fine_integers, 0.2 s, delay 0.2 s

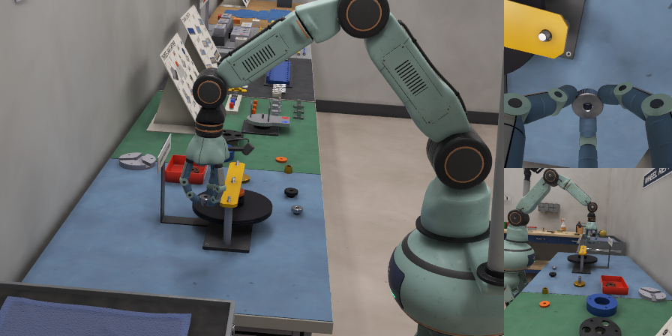R 520 9 1006, 1 0 -100, 26 97 0, 24, tips 0 -20 146, 17 10 145, -17 10 146. Base. Camera 350 1487 1648, 5 -93 -36, -100 -7 6
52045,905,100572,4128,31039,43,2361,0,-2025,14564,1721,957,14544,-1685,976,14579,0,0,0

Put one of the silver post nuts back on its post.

49309,-2368,102321,-7446,30424,-15,902,0,-859,14024,365,187,13855,-273,176,13877,-1,-14,0
